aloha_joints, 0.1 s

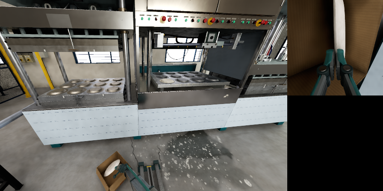R joints -25 48 189 202 78 -19 -6, 725 395 161, 46 56 -69, 43 53 73, 2. Torso joints 399. Base. Camera 46 158 1421, 89 -11 -43, -13 -99 0
[-0.437, 0.833, 0.189, 0.202, 1.363, -0.329, -0.099, 0.02, 0.399, 0.000, 0.000, 0.000]

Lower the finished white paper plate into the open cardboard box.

[-0.452, 0.848, 0.194, 0.207, 0.955, -0.336, 0.301, 0.25, 0.399, 0.000, 0.000, 0.000]
